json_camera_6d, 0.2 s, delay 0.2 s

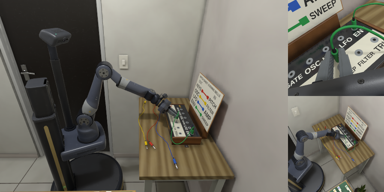R 215 127 1048, 78 61 -13, -44 39 -81, 13. Base. Camera 696, 3 -89 -46
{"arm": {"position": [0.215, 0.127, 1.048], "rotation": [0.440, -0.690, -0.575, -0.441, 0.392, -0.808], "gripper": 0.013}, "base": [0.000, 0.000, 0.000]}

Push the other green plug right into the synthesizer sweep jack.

{"arm": {"position": [0.214, 0.139, 1.054], "rotation": [0.441, -0.690, -0.575, -0.440, 0.392, -0.808], "gripper": 0.000}, "base": [0.000, 0.000, 0.000]}
